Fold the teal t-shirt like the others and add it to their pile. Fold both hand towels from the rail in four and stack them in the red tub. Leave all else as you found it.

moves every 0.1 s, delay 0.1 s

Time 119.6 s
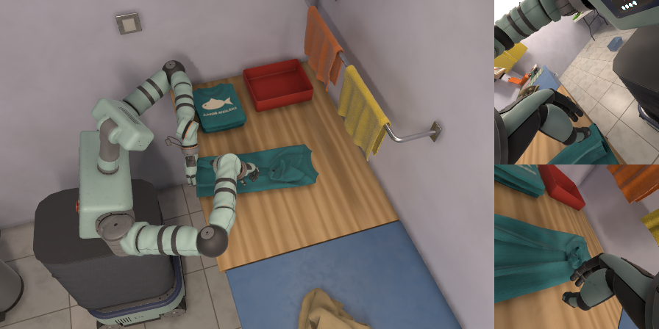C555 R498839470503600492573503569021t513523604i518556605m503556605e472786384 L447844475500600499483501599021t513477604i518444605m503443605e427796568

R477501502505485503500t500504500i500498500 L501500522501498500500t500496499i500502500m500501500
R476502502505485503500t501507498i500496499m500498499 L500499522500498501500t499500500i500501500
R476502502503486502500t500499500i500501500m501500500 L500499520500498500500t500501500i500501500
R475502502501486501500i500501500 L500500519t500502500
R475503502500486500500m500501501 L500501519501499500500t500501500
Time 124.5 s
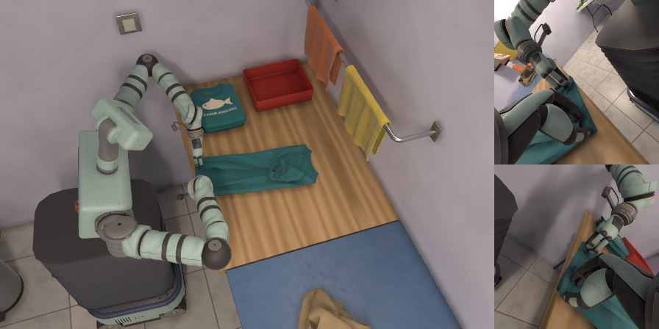C555 R454862473500600500496500600019t513524604i518554605m503555605e474801380 L449862508501600500476500597018t512477604i518446605m503446605e399802585

Rt501513497i500491498m500496499 Lt501486496i500508498m500504499
Rt501510497m500496499
Rt501507498 Lt501493498
Rt500505499i500496499m500497500 Lt501496499i500503499m500502500
Li500503499
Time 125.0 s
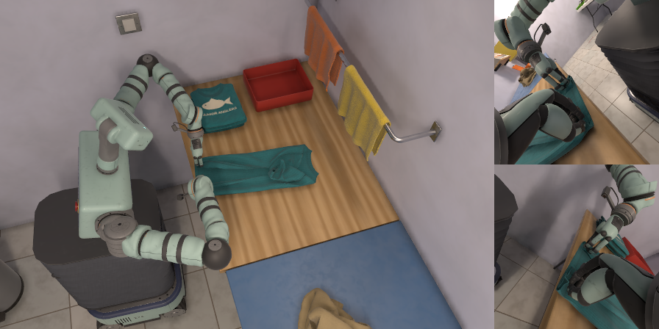C555 R454863473500600500496500600000t514536601i518546604m503550604e474801381 L449862508500600500476500597001t513465601i518452603m503450603e399802585

Rt500503499i499497499m500497500
Rt500503499i499496499m500497500 Lt500497499i500503499m500502500
Rt501503499 Li500504499
Rt501503499
Rt501504499i500495499m500498500 Lt501496499
Lm500502500
Ri500495498m500498499
Rt501506498m501498499 Li499504499
Ri500494497
Ri500495498 Lm500502500
Rm500499500 Lt501495499
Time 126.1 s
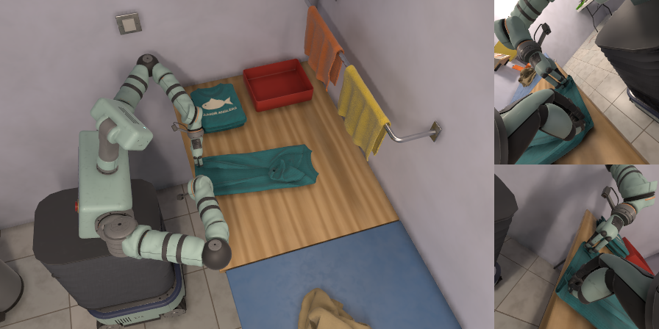C555 R454863473500600500496500600000t513538602i518544604m504545603e474801381 L449862508500600500476500597000t513464602i517453604m503452603e399802585

Li500504499
Li500505499
Ri499494498 Lt501495498m500502500
Lt501495498m500503500
R500500499 Lt501494498i500505498
hold
R500500500
Li500504498m501503499
Rm500499500
hold
Li499504499
R501496500 L500497501
